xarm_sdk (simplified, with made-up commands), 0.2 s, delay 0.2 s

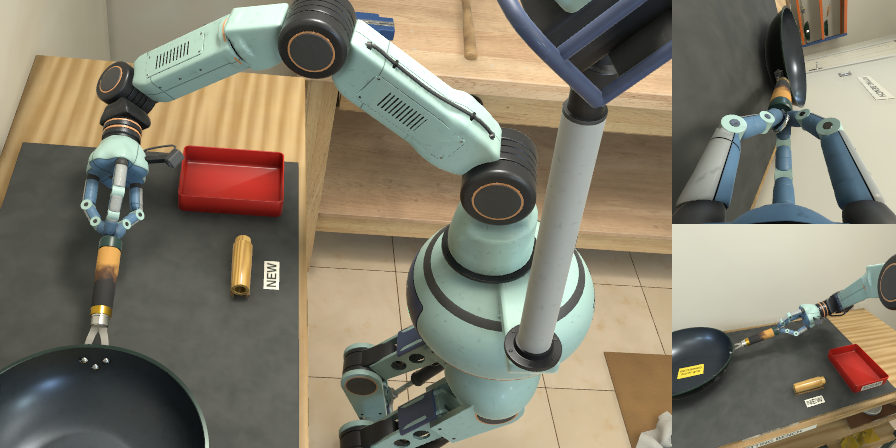R 556 156 138, -8 96 -26, 69 25 68, 0, tips 0 -11 146, 6 5 145, -4 1 144. Base. Camera 312 1032 1102, -7 -70 -72, -99 -4 13
arm.set_servo_cartesian([556.4, 156.2, 137.6, 111.0, -42.9, 170.2])
arm.set_gripper_position(0)
arm.move_thumb(0.0, -10.8, 145.7)
arm.move_index(5.7, 5.3, 145.4)
arm.move_middle(-3.7, 1.2, 144.2)
base.move(0.0, 0.0, 0.0)

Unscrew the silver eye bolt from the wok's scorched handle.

arm.set_servo_cartesian([553.2, 156.2, 138.6, 105.4, 7.3, 186.7])
arm.set_gripper_position(99)
arm.move_thumb(0.0, 7.6, 134.3)
arm.move_index(-17.1, -9.7, 126.6)
arm.move_middle(18.3, -10.7, 126.2)
base.move(0.0, 0.2, 0.0)
